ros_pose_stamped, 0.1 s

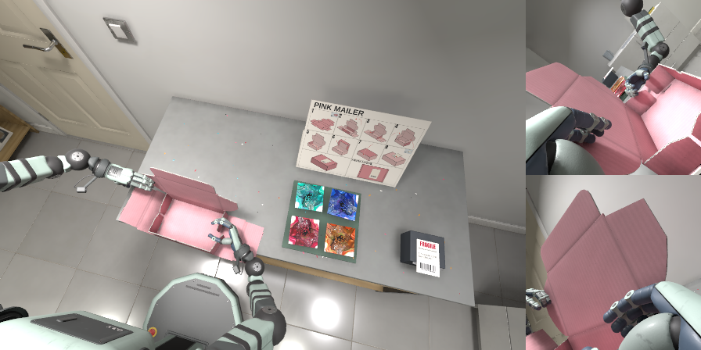R 422 -96 881, -2 100 0, 94 2 33, 31, tips 18 20 105, 18 63 105, 4 64 105, -8 66 102. L 491 194 947, 1 -35 -94, -4 94 -35, 81, tips 13 16 101, 18 -93 102, 4 -95 102, -10 -96 99. Base. Camera 290 -317 1819, 38 10 -92, 25 -97 0
right_pose: {position: {x: 0.4217, y: -0.0963, z: 0.8810}, orientation: {x: -0.403, y: -0.581, z: -0.572, w: 0.416}}
right_gripper: {position: 0.0315}
right_thumb: {thumb_x: 0.0177, thumb_y: 0.0196, thumb_z: 0.1047}
right_index: {index_x: 0.0177, index_y: 0.0635, index_z: 0.1050}
right_middle: {middle_x: 0.0035, middle_y: 0.0639, middle_z: 0.1053}
right_ring: {ring_x: -0.0078, ring_y: 0.0658, ring_z: 0.1019}
left_pose: {position: {x: 0.4909, y: 0.1938, z: 0.9472}, orientation: {x: -0.019, y: 0.984, z: -0.178, w: 0.000}}
left_gripper: {position: 0.0806}
left_thumb: {thumb_x: 0.0125, thumb_y: 0.0158, thumb_z: 0.1005}
left_index: {index_x: 0.0176, index_y: -0.0934, index_z: 0.1024}
left_middle: {middle_x: 0.0037, middle_y: -0.0954, middle_z: 0.1021}
left_ring: {ring_x: -0.0095, ring_y: -0.0957, ring_z: 0.0991}
base: {forward: 0.0000, left: 0.0000, turn_left: 0.000}

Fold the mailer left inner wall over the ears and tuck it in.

right_pose: {position: {x: 0.4202, y: -0.0980, z: 0.8739}, orientation: {x: -0.407, y: -0.576, z: -0.570, w: 0.422}}
right_gripper: {position: 0.0351}
right_thumb: {thumb_x: 0.0126, thumb_y: 0.0166, thumb_z: 0.1043}
right_index: {index_x: 0.0177, index_y: 0.0628, index_z: 0.1050}
right_middle: {middle_x: 0.0029, middle_y: 0.0631, middle_z: 0.1052}
right_ring: {ring_x: -0.0106, ring_y: 0.0645, ring_z: 0.1020}
left_pose: {position: {x: 0.4794, y: 0.2058, z: 0.9485}, orientation: {x: -0.014, y: 0.982, z: -0.184, w: 0.028}}
left_gripper: {position: 0.0805}
left_thumb: {thumb_x: 0.0126, thumb_y: 0.0159, thumb_z: 0.0997}
left_index: {index_x: 0.0177, index_y: -0.0969, index_z: 0.1005}
left_middle: {middle_x: 0.0037, middle_y: -0.0956, middle_z: 0.1021}
left_ring: {ring_x: -0.0103, ring_y: -0.0953, ring_z: 0.0993}
